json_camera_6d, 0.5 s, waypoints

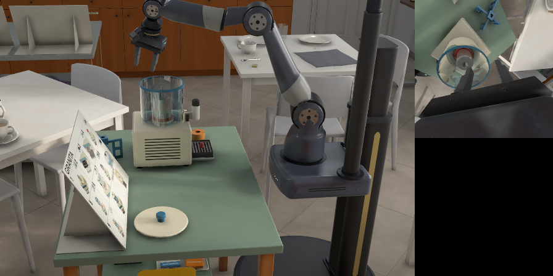R -219 -257 1907, -21 77 60, -93 -36 13, 52. Base. Camera 951, 1 -90 -43
{"arm": {"position": [-0.219, -0.257, 1.907], "rotation": [-0.315, 0.523, -0.792, -0.925, -0.355, 0.133], "gripper": 0.052}, "base": [0.000, 0.000, 0.000]}

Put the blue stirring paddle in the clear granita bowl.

{"arm": {"position": [-0.335, -0.182, 1.919], "rotation": [0.213, 0.764, -0.609, -0.949, 0.013, -0.315], "gripper": 0.052}, "base": [0.000, 0.000, 0.000]}
